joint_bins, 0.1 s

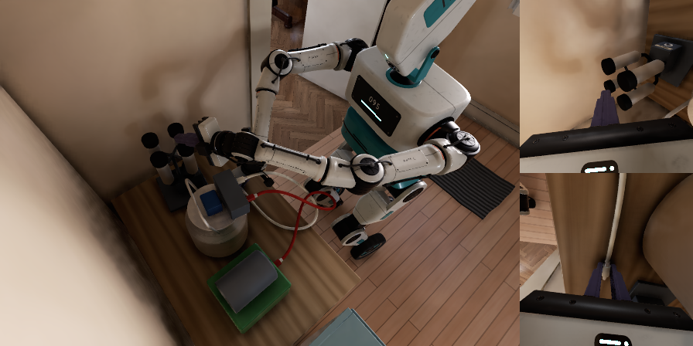R joints 100 5 -126 69 -83 70 -41, 571 -112 20, 16 -26 -95, 97 23 10, 18. L joints 96 -3 -81 37 112 -38 53, 727 -161 326, 50 -75 -43, -8 45 -89, 0. Torso joints 268. Base. Camera 775 473 1023, -25 -50 -83, -90 44 1

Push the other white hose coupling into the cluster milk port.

129 131 128 129 128 128 126 0 128 128 128 128 128 128 128 0 128 128 128 128
